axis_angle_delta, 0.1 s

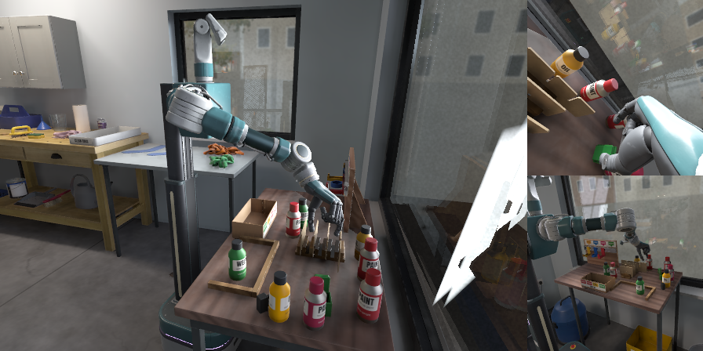R 629 -326 157, 2 -36 -93, 100 7 0, 35, tips 15 12 124, 15 81 126, 7 44 74, -10 41 66, -21 39 60. Base. Camera 738 -1094 560, -34 89 -31, 93 36 2

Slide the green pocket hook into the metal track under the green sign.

position: 0.6 -5.3 -0.9; rotation: -0.41 -0.08 0.91 8.4; gripper: 3.5; thumb: 0.0 0.0 0.0; index: 0.0 0.0 0.0; middle: 0.0 0.0 -0.1; ring: 0.0 0.0 -0.1; little: 0.0 0.0 0.0
base: 0.0 0.0 0.0
